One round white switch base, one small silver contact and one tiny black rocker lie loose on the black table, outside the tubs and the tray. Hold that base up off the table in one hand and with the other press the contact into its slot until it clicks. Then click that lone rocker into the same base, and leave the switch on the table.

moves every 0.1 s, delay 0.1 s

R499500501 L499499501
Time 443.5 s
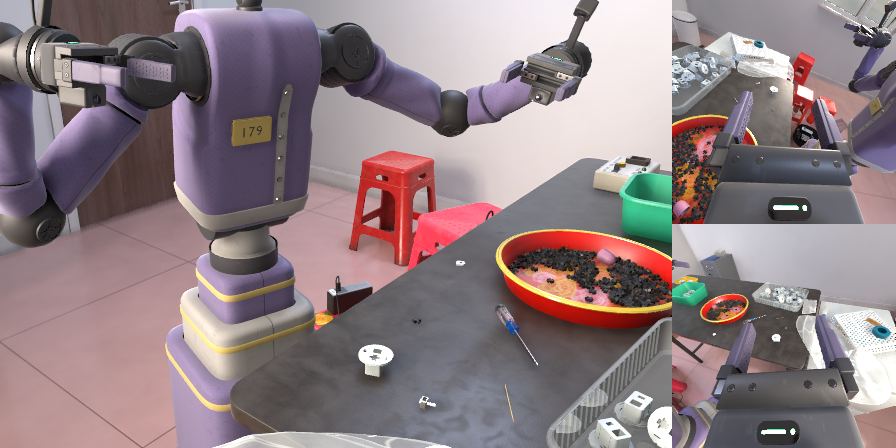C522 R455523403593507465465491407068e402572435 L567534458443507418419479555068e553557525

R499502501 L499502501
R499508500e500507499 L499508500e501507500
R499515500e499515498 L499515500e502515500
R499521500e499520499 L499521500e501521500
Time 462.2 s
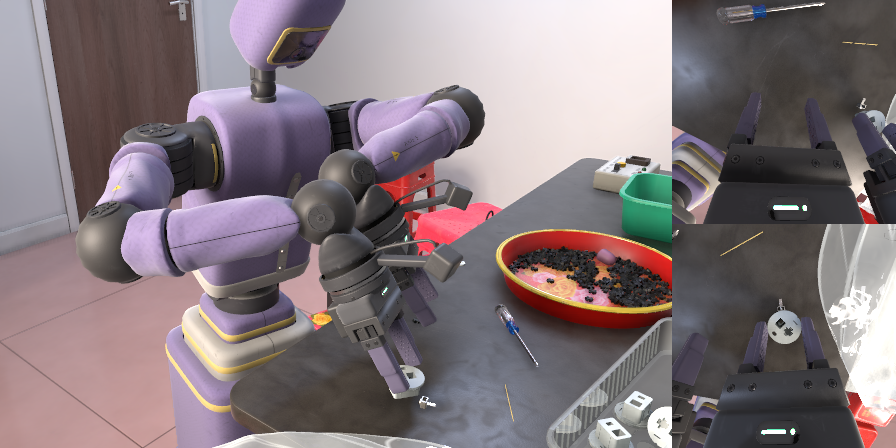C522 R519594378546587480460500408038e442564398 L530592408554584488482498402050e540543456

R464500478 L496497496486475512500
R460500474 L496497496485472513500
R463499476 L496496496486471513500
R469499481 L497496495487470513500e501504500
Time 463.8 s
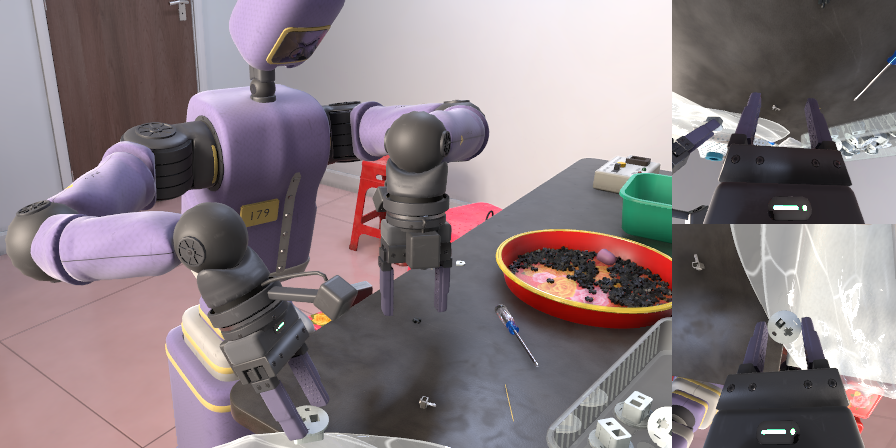C522 R495594362546587480460500408038e425565399 L522586398501599490598501518050e542548456

L495495496502468513500
L496496496504467513500
L496496497505468513500
L496496497506468513500
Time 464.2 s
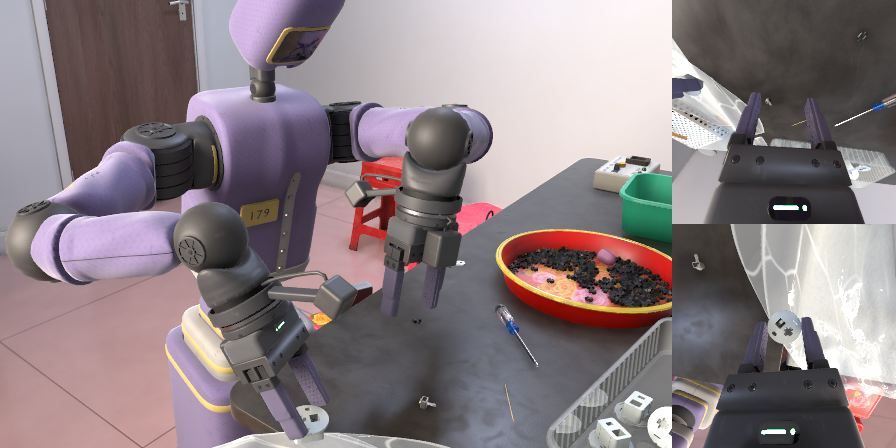C522 R495594363546587480460500408038e425565399 L521585396486599491576516562050e540549454

L495497496507469512500
L495500495508469512500
L495508494510469512500
L494515494511470512500
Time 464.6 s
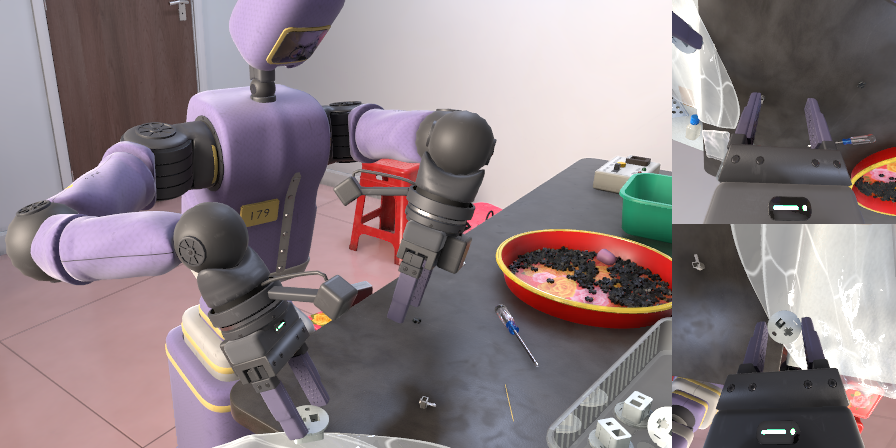C522 R495594363546587480460500408038e425565399 L519584393472596492535518592050e537550452

L494517494511472512500
L495516494510475510500
L496511497507484506500
L497505501503492503500
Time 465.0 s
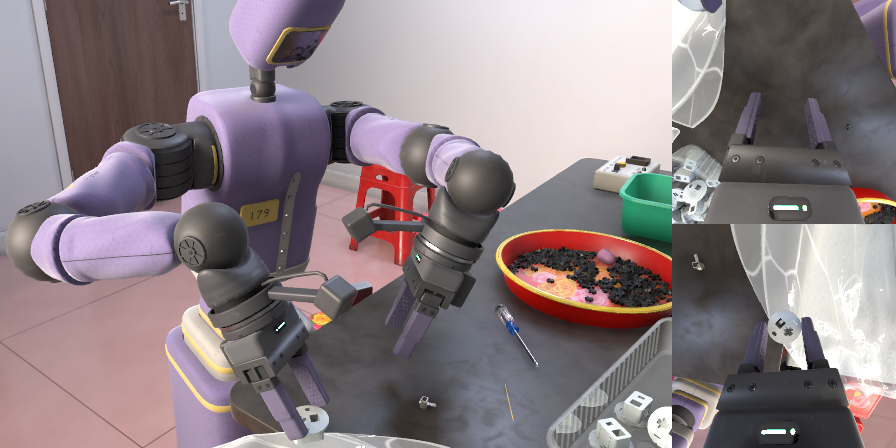C522 R495594363546587480460500408038e425565399 L517591388459591493491503600050e531555448

hold
hold
L500498506499502499500
L502495506497505498500
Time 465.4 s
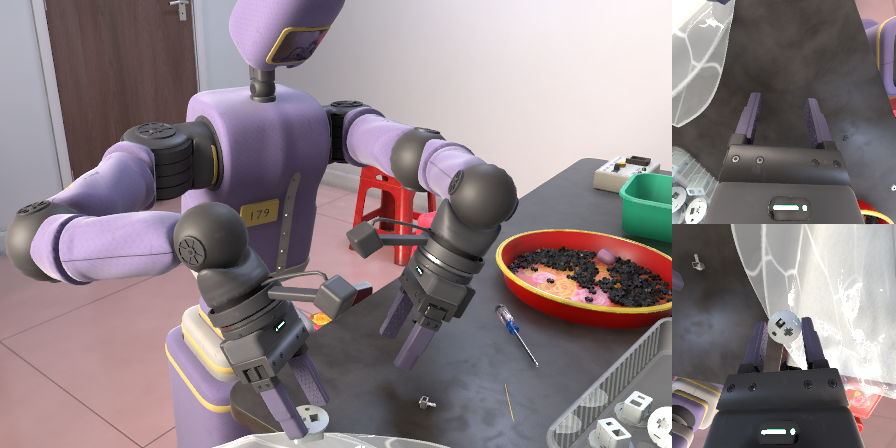C522 R495594363546587480460500408038e425565399 L516592387457590493484500599050e529556447

L505489508493513495500
L508482510490522491500
L510478511488527489500
L511476511488529488500e504483504
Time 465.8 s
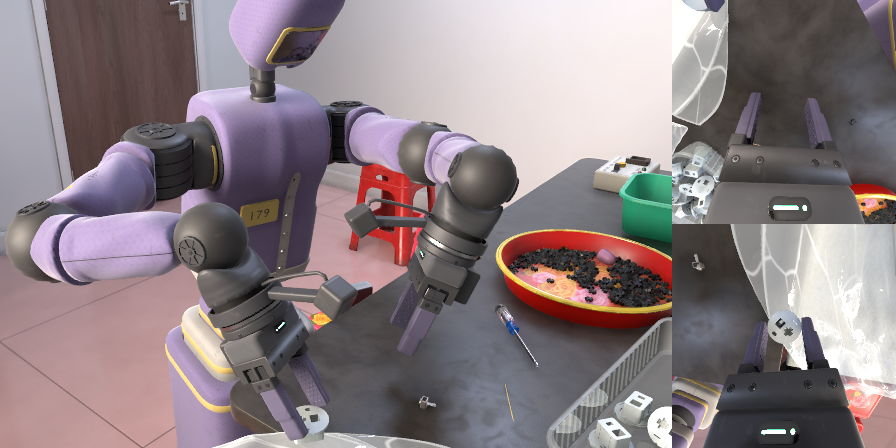C522 R495594363546587480460500408038e425565399 L519588389463592492503510599050e532553449

L512475511490531488500e499481503
L512475511491532488500
R501499503 L513475510491533487500
R504498506500501500500 L513474511492533486500
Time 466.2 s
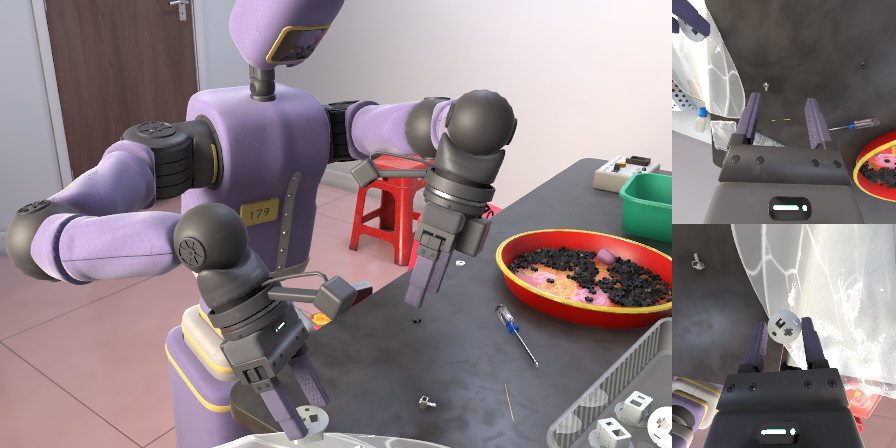C522 R495594363546587480460500408038e425565399 L524577392476597491550520584050e534545451

R511497514500503500500 L513474511494533486500
R517496522500506500500 L512475510495533487500
R520497527500508500500 L511476510496533487500
R522498529499509500500 L512476510498532487500
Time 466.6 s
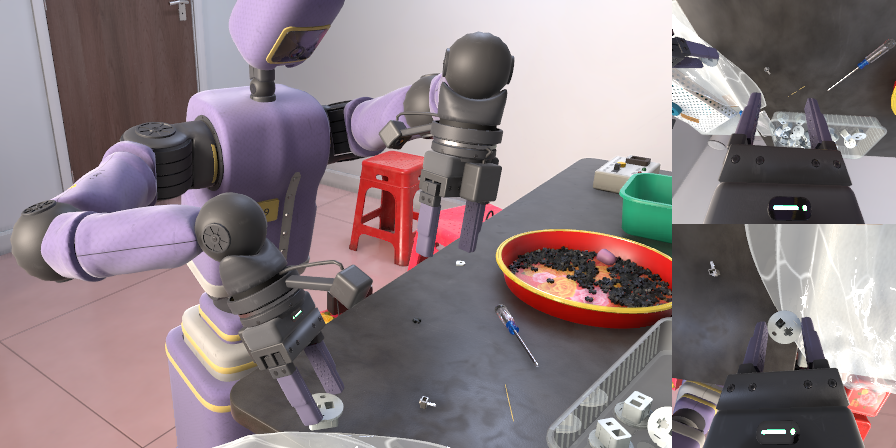C522 R499593368545587478456500410038e427564399 L530565395491599489588513546050e533538453

R523499530499510500500 L512476510499532487500
R523499530500510500500 L512476511500532487500
R523499530500510500500e529497499 L512476511501532486500
R523499531500510500500e530496500 L512478511502532486500
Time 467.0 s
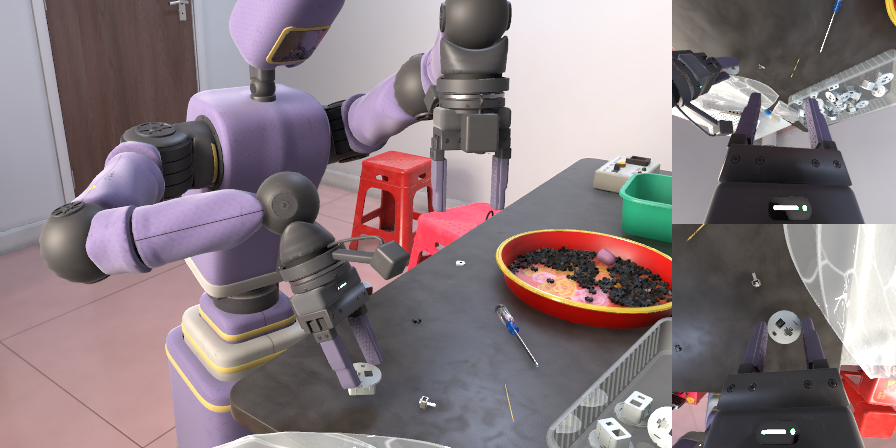C522 R509593380541586470443499418038e435564398 L536554398505599488600495499050e529532454

R524499532499511499500 L513486511504532486500
R525499532499512499500 L515495512505532486500
R525499531499511499500 L517504512506532486500e526500514
R524500531499510499500 L518511513507531486500
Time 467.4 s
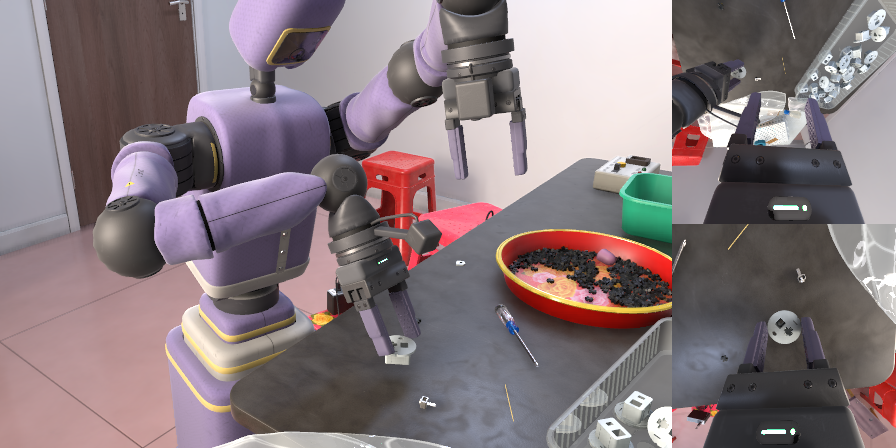C522 R520593393536586463430498429038e450563399 L542547401519597487585477452050e529529457

R521503529499509499500 L518514514509531486500
R518507525499507499500 L518515513510532486500
R512509517500505499500 L517514512511532486500
R507508510 L517513512512530486500
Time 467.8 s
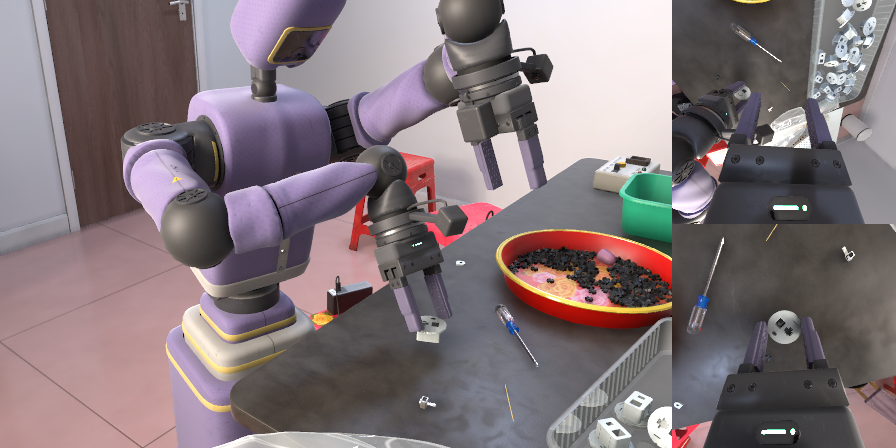C522 R530595405531585457421498439038e464563404 L550553406534593486546471416050e542530464

R502504505 L516512511513529486500
R499502502500500500512 L516512511514528486500
L515511511514526487500
L513510509513523489500e508504508
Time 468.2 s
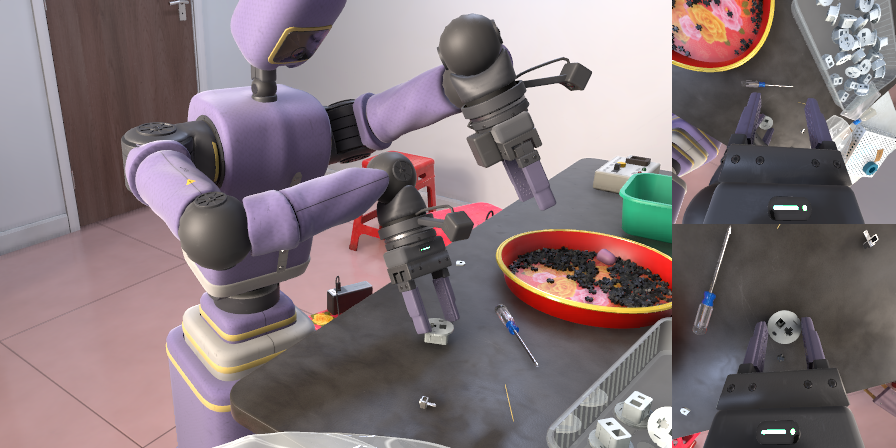C522 R532597408531585456419499441038e467564405 L558559410547587485499484401050e549533470

L508507506509515492500e504501505
L503503504504507496500
L500500502502503498500
hold
